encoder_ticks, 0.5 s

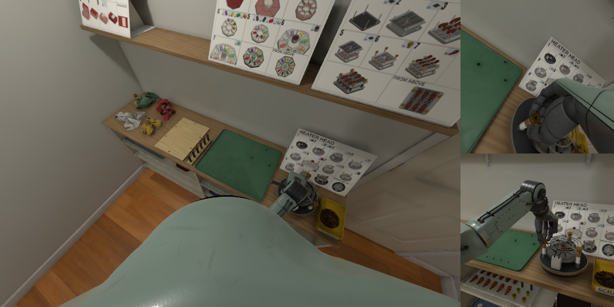R joints 53 -3 116 7 -76 -11, 388 -343 1012, 0 0 -100, 74 -67 0, 30, tips 20 31 148, 31 80 150, 8 81 150, -13 48 79. Torso joints 839. Base. Camera 101 -7 1807, 56 -5 -83, -10 -100 0
2655,2008,3369,2127,1182,1924,30,20,31,148,31,80,150,8,81,150,-13,48,79,839,0,0,2048

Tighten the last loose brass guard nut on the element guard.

2761,2103,3261,2407,1015,1439,30,20,31,149,31,80,150,8,81,150,-13,48,80,839,0,0,2048
